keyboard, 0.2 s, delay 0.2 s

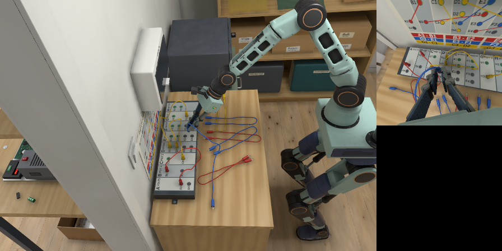R -87 1043 901, -56 82 -15, -33 -5 94, 12. Base. Camera 2005, -7 75 65, 100 10 0

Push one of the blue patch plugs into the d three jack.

> a6 f4 w1 x12
